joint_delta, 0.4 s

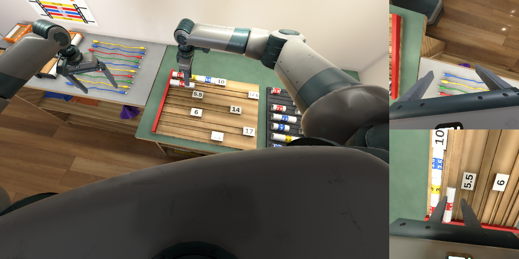R joints 67 21 -83 80 68 -85 -8, 657 -93 889, 1 -1 -100, -92 39 -1, 42. L joints 62 45 -66 89 70 -92 39, 649 330 947, 0 0 -100, 0 100 0, 128. Torso joints 833. Base. Head -12 68. Camera 114 -10 1533, 37 -8 -93, -21 -98 0

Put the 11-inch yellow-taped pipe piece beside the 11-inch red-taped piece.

R467653503712492487549500 L500500500499500500499500 E501500
